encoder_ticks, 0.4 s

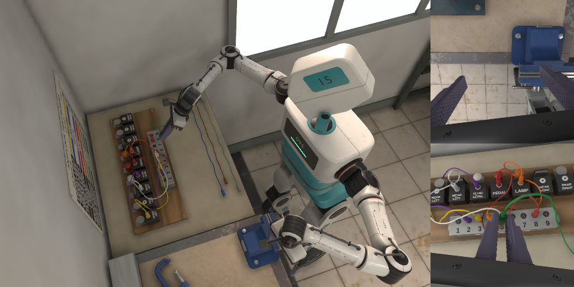R joints 78 73 -70 108 65 -72 59, 562 -397 189, 58 -7 -81, -33 -93 -16, 13. L joints 125 61 -102 108 112 -103 48, 399 300 281, 0 0 -100, 0 -100 0, 128. Torso joints 398. Base. Camera 742 540 1576, -22 -48 -85, -89 45 -2
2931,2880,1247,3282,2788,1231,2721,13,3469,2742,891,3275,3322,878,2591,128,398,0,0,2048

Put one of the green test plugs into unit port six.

2803,2916,1190,3270,2578,1461,2668,0,3469,2742,891,3275,3321,878,2590,128,398,0,0,2048
